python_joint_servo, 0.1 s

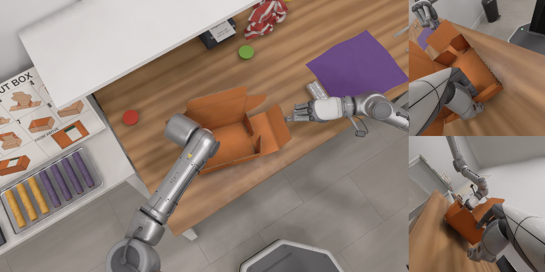R joints 11 60 -17 114 116 -33 -70, 583 -244 69, 46 51 -73, 21 74 64, 32, tips 13 18 134, 16 85 136, 7 47 80, -11 44 72. L joints 69 36 -67 90 82 -76 -42, 668 84 38, 18 36 -91, 22 89 40, 0, tips 17 -38 133, 18 -59 134, 7 -48 68, -11 -46 61. Torso joints 718. Base. Camera 362 193 1136, 29 -14 -95, -53 -85 -3
right.servo_j([0.200, 1.048, -0.303, 1.995, 2.032, -0.570, -1.218])
right.gripper.move(0.032)
right.move_thumb(0.013, 0.018, 0.134)
right.move_index(0.016, 0.085, 0.136)
right.move_middle(0.007, 0.047, 0.080)
right.move_ring(-0.011, 0.044, 0.072)
left.servo_j([1.199, 0.625, -1.169, 1.563, 1.429, -1.325, -0.732])
left.gripper.move(0.000)
left.move_thumb(0.017, -0.038, 0.133)
left.move_index(0.018, -0.059, 0.134)
left.move_middle(0.007, -0.048, 0.068)
left.move_ring(-0.011, -0.046, 0.061)
torso.move(0.718)
base.move(0.000, 0.000, 0.000)

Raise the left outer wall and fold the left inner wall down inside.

right.servo_j([0.201, 1.047, -0.303, 1.993, 2.032, -0.571, -1.219])
right.move_index(0.016, 0.086, 0.136)
right.move_middle(0.007, 0.047, 0.079)
left.servo_j([1.208, 0.615, -1.188, 1.562, 1.407, -1.338, -0.713])
left.move_thumb(0.017, -0.068, 0.122)
left.move_index(0.025, -0.027, 0.114)
